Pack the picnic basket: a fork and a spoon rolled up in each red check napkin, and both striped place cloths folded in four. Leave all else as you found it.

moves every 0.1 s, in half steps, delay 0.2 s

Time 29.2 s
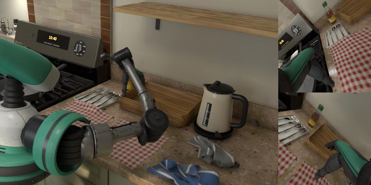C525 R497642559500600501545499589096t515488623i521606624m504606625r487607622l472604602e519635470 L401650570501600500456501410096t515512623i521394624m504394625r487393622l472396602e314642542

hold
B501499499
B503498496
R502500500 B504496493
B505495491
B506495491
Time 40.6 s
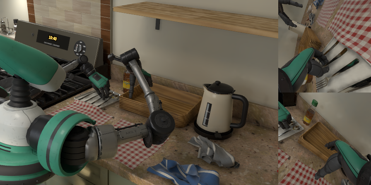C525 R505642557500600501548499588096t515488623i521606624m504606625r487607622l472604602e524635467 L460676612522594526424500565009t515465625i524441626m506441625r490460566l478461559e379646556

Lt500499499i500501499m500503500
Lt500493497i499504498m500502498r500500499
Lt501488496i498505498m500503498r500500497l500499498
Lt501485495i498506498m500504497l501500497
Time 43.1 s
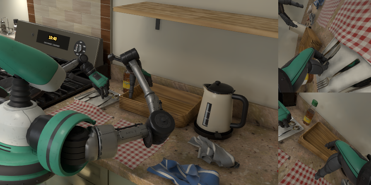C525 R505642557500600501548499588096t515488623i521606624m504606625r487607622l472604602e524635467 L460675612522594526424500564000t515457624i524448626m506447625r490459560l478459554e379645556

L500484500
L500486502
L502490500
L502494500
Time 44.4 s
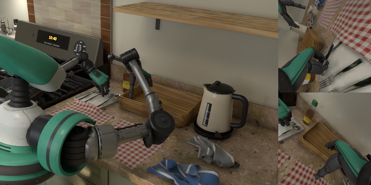C525 R505642557500600501548499588096t515488623i521606624m504606625r487607622l472604602e524635467 L460673612522594526424500564000t515457624i524448626m506447625r490459560l478459554e380643556

L498514498t500499499i500501499r500500501l500500501
L500510498t500502500i500498499m500499500r500500502l500500502
Lt500506500i500494500m500496500l501502504
Lt500506501r500500502
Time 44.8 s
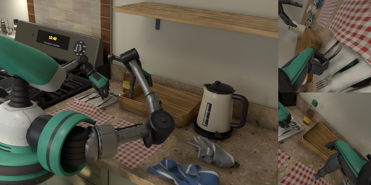C525 R505642557500600501548499588096t515488623i521606624m504606625r487607622l472604602e524635467 L460676612522594526424500564000t515457623i524448625m506447625r490459560l478459554e379645556

Li500495501r500500502l501501503
Lt500504501i500494501m500497501r500500502l500500502
L500502500r500500502
Lt500502500i501495501m500498500r500500502
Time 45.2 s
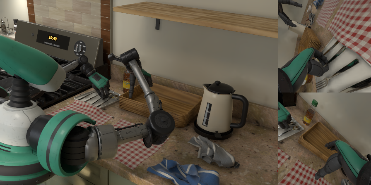C525 R505641557500600501548499588096t515488623i521606624m504606625r487607622l472604602e524635467 L460676611522594526424500564005t515463624i523444625m506443625r490459563l479461558e379645556

Li501496501
Lt500502500i501494501m500498500r500501501
Li501493501
Lm500498500
hold
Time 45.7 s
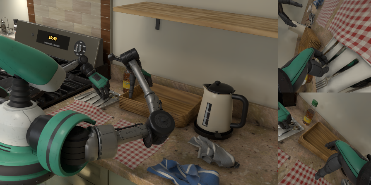C525 R505641557500600501548499588096t515488623i521606624m504606625r487607622l472604602e524635467 L460676611522594526424500564012t515467625i523440625m506440625r490460565l479461559e379645556

Lt500503500i501493501m500498500
Lm500498500
hold
L500502500
Lt500502500i500494501m500498500
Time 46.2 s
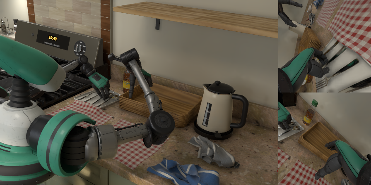C525 R505641557500600501548499588096t515488623i521606624m504606625r487607622l472604602e524635467 L460676611522594526424500564018t515469625i524436625m506437625r490460566l479461559e379645556

hold
Lt500502500i500494501m500497500
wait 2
Li501497500
hold
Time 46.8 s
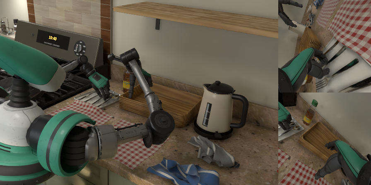C525 R505641557500600501548499588096t515488623i521606624m504606625r487607622l472604602e524635467 L460676611522594526424500564024t514472625i523432626m506434625r490460566l479461559e379645556

Li501498500
hold
Li500499501
L500502498i500500501
L499502496498500502500
L497502495495500505500i501500500
L496500493491500508500
L496500493489498508500i501500500
L496500493491498508500
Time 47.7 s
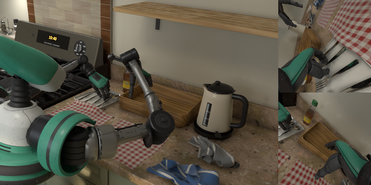C525 R505641557500600501548499588096t515488623i521606624m504606625r487607622l472604602e524635467 L460676611521595524424500564024t514472625i524433626m506434625r490460566l479461559e379645556

L497500495493500507500
L497500496495500505500
hold
Li499500500
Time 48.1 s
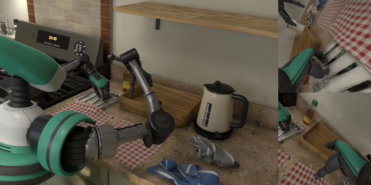C525 R505642557500600501548499588096t515488623i521606624m504606625r487607622l472604602e524635467 L459676609515597518423500564024t514472625i524433626m506434625r490460566l479461559e383642556

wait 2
Lt501494500i500506500m500505500
hold
Lt500494500i500506500m500505500
Lt500495500i500506500m500505500
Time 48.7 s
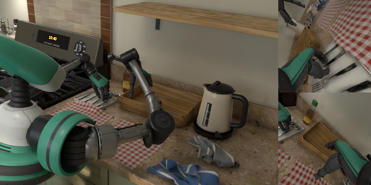C525 R505641557500600501548499588096t515488623i521606624m504606625r487607622l472604602e524635467 L458676609514597517423500564022t515471625i523434626m506435625r490460566l479461559e383642556

Lt500495500i500506500m500505500
Lt500495500i500507500m500505500
Lt500495500i500507500m500505500
Lt500500499i500502499m500506500
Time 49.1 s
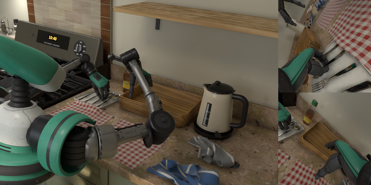C525 R505641557500600501548499588096t515488623i521606624m504606625r487607622l472604602e524635467 L458676609514597517423500564007t515464625i524442626m506442625r490460566l479461559e383642556

Lt500495498i499504498m500502499
Lt501490497i499505498r500499498l500499498
Lr500500497
Li499504499m500502499l501500497
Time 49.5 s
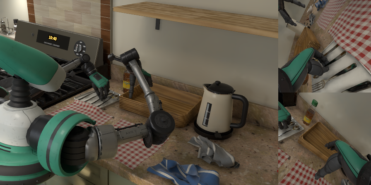C525 R505642557500600501548499588096t515488623i521606624m504606625r487607622l472604602e524635467 L458676609514597517423500564004t515464625i524446626m507446626r490460566l479461559e383642556

Lt500495499i499503499r500500497l500500498
Lt500497499i499504499m500502499r500500497l500500498
Ll500499498
Lt501496499r499499498
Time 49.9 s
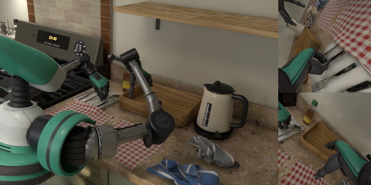C525 R505642557500600501548499588096t515488623i521606624m504606625r487607622l472604602e524635467 L458676609514597517423500564000t515458624i523448626m507446625r491460562l479461556e383642556

Ll500499498
hold
Lm499502500r500499499
Lt500498499i500502499m500501500
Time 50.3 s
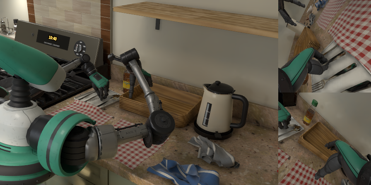C525 R505641557500600501548499588096t515488623i521606624m504606625r487607622l472604602e524635467 L458676609514597517423500564000t515458624i524448626m507447624r490459560l478459554e383642556

Lt500500499i500501500m501500500r500500501l500500501
Lt500501500i500499500m501498500r500501501
Lt500502500i500498500m500497500
Lt500502500i500496500m500497500
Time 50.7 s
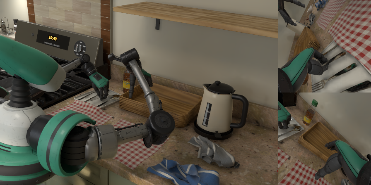C525 R505642557500600501548499588096t515488623i521606624m504606625r487607622l472604602e524635467 L458676609514597517423500564000t515459624i524448626m507447625r490459559l478459554e383642556

Lt500503500i500496500m500497500
Li500496500m500499500
hold
Lt500503500i500494500m500498500r500500501l500501501
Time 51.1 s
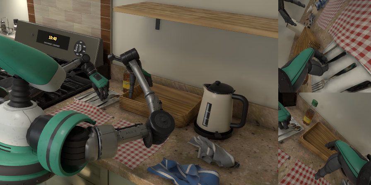C525 R505642557500600501548499588096t515488623i521606624m504606625r487607622l472604602e524635467 L458676609514597517423500564003t515462624i524445625m507443625r490459560l478459554e383642556

Li500496500m500497500r500500502l501502503
L500500498r500501504
Lt500501500m499499500r500500504l501501503
Lt500503500i500498500m499498500r500500502
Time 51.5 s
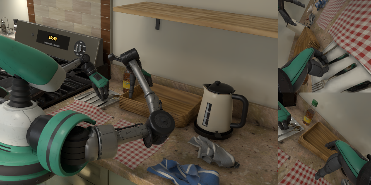C525 R505642557500600501548499588096t515488623i521606624m504606625r487607622l472604602e524635467 L459676609514597517423500564009t515465624i524440625m507441625r490459561l478461556e383642556

Lr500500502l500500502
L500502500t500505500i500495500m500496500
hold
Li500495500r500500501
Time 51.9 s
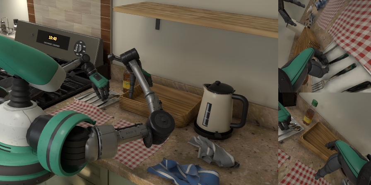C525 R505642557500600501548499588096t515488623i521606624m504606625r487607622l472604602e524635467 L458677609514597517423500564014t514468624i523439625m506439625r490460565l479461559e383642556

Li501496501
L500498500t501502501i501495501m500498501
L500492500
L500482500i500496500m500498500
L500470500t500501500i499500500
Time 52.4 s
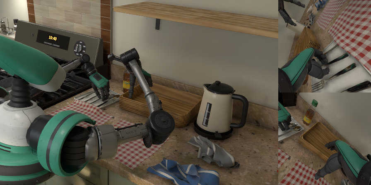C525 R505642557500600501548499588096t515488623i521606624m504606625r487607622l472604602e524635467 L458677609514597517423500564021t515471624i524435625m506436625r490460566l478461559e383642556

L500464500i500501500m500499500
L500464500m500499500
L500468500t500501500m500499500
L500476500
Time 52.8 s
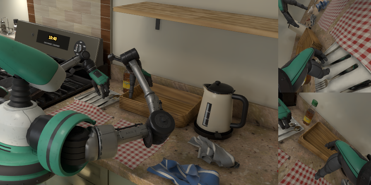C525 R505642557500600501548499588096t515488623i521606624m504606625r487607622l472604602e524635467 L459671609514597517423500564025t515473625i523432626m506434625r490460566l478461559e384639556

L500484500
L500492498
hold
hold
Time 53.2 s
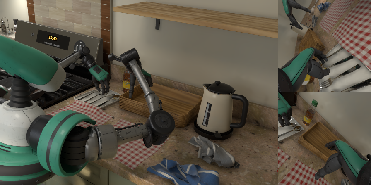C525 R505642557500600501548499588096t515488623i521606624m504606625r487607622l472604602e524635467 L458666609514597517423500564026t515474625i524433626m506433625r490460566l478461559e385636556

hold
Lt500501500i500498501
Lt500509501i499489502m499507496
Lt500523502i496477502m499519478
Lt501529500i493469498m500521462
L500498500t500528497i493474496m499512460
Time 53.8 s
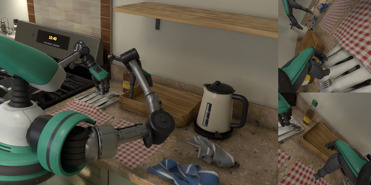C525 R505642557500600501548499588096t515488623i521606624m504606625r487607622l472604602e524635467 L458666609514597517423500564029t515476625i524429627m506435624r490460566l478461559e385636556

Lt500518496m500505475
Lm501502490
Li499499499m501501495
hold
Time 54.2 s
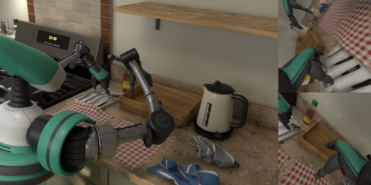C525 R505642557500600501548499588096t515488623i521606624m504606625r487607622l472604602e524635467 L458666609514597517423500564068t515509624i516396624m505455580r490460566l478461559e385636556

Li499500500
Lm500500499
L500502500t500497501i500502501
L500502500502502498500i500503501
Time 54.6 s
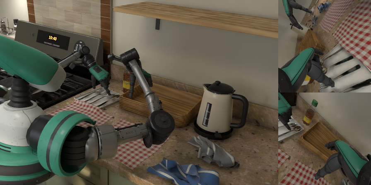C525 R505642557500600501548499588096t515488623i521606624m504606625r487607622l472604602e524635467 L458666609514597517423500564072t515512623i515394623m506456575r490460566l478461559e385636556

L500502500t500495501i500504501
L500502500502504498500t500493502i500503501r500500499
L500504500t500489502i500506502m500500497r500500497l501499498
L500504500502502500500t500498501i500503501m500501500r500500501l501500500
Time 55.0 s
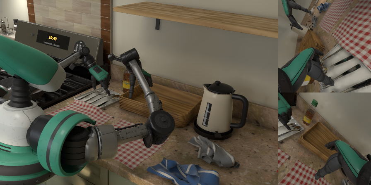C525 R505642557500600501548499588096t515488623i521606624m504606625r487607622l472604602e524635467 L459666609515597518424500564067t515509624i515398625m506456574r490460566l478461559e385637556

L500504500504504499500t500497500i500506501m500500499r500500499l500500499
L500504500504504497500t500503499i500498499m500500502r500500502l500500501
L500504500t500500499i500501499r500500501l500500501
L500504500502502498500t500499499i500502499m500500501
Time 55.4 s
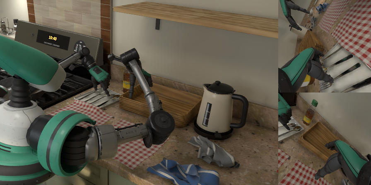C525 R505642557500600501548499588096t515488623i521606624m504606625r487607622l472604602e524635467 L459667609517597519425500567058t515503626i515403626m506457573r490460565l479461559e385637556

L500504500502504498500t500494499i500509498
L500504500502504498500t500496500i500505500
L500504500t500496499i500506495
L500504500502502500500t500495495i500505494
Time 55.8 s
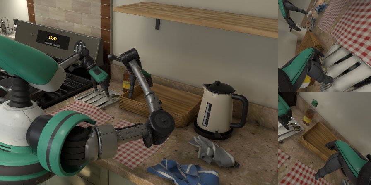C525 R505642557500600501548499588096t515488623i521606624m504606625r487607622l472604602e524635467 L459668609519596520427500568053t515500624i515408625m506457574r490460566l479461560e384638556

L500504500504504497500t500495493i500505492
L500504500t500496493i500503492
L500504502502502498500t500495492i500504492
L500502500502504498500t500494491i500504493
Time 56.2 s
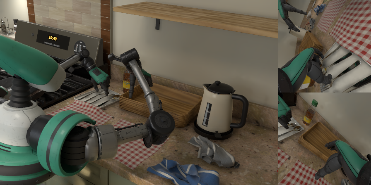C525 R505642557500600501548499588096t515488623i521606624m504606625r487607622l472604602e524635467 L459669609521596521428500570042t515493620i515416618m506457574r490460566l479461560e384639556

L502504500t500494492i500505495
L500504500502504500500t501495494i501504497
L500504500504504499500t501496497i501504499
L500502500t501496498i501503499
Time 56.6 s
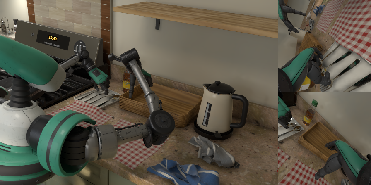C525 R505642557500600501548499588096t515488623i521606624m504606625r487607622l472604602e524635467 L459670610523595521430501571032t516486610i516421609m506457574r490460566l479461560e384640556

L500504500502502498500t500495500i500505500
L500504500502504498500t500495500
L500504500502504498500i500505500
L502504500502502498500i501504500
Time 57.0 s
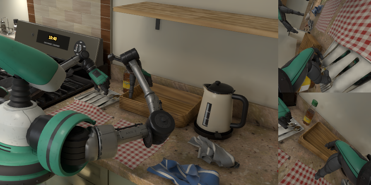C525 R505641557500600501548499588096t515488623i521606624m504606625r487607622l472604602e524635467 L460671610524594523432500573025t516481606i517426608m506457574r490460566l479461560e383640556

L500504500502502498500t501493500i501505500
L500502500502502498500t500501499i500502499r500500499
L500502500502502500500t500499499i500504499m500500497r500500497l500500498
L500502500502502500500t500499500i500502500m500499500r500499500l501500500
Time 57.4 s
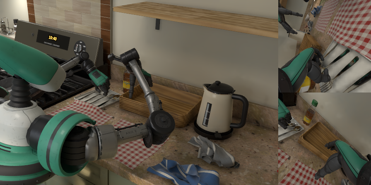C525 R505642557500600501548499588096t515488623i521606624m504606625r487607622l472604602e524635467 L460672610526594523433500574017t517476607i517432608m506457574r490460566l479461560e383641556

Lm500500501r500500501l500500501
Lt501496500l500500501
Lt500499499i500502499m500501500
Lt500498499i500504499m500500497r500500497l500500498
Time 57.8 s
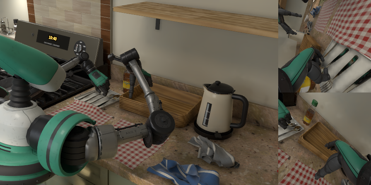C525 R505642557500600501548499588096t515488623i521606624m504606625r487607622l472604602e524635467 L460673610527593524434500575013t517474606i517435608m506456574r490460566l479461559e383642556

Lt500501500i500501500m500499500r499500500l501500500
Lt500498500i500502500m500499500r500500499l500500499
L500500500t500500501i500499500m500500502r500500501l500500501
L502504502t501499500i500499500r500500501
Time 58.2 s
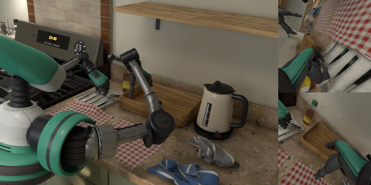C525 R505642557500600501548499588096t515488623i521606624m504606625r487607622l472604602e524635467 L460673610527593524434500575011t517472606i518437607m506456573r490460565l479461559e383642556

L504508501
L505510503t500499500
L505514503
L505514503
